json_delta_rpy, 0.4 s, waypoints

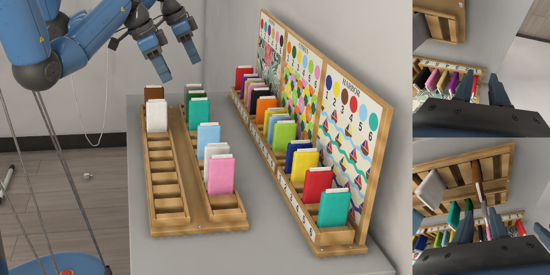R 417 81 988, 43 0 -90, 1 100 0, 33. L 520 243 986, 42 0 -91, 1 100 0, 33. Base. Camera 311 -1162 1412, 16 88 -44, 99 -16 3

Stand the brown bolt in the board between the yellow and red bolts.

{"right": {"position": {"x": -22.4, "y": 4.1, "z": -4.7}, "rotation": {"roll": 0.0, "pitch": 0.3, "yaw": 0.0}}, "left": {"position": {"x": -14.5, "y": 0.8, "z": -3.2}, "rotation": {"roll": 0.0, "pitch": 0.3, "yaw": 0.0}}, "base": {"forward": 0.0, "left": 0.1, "turn_left": 0.0}}
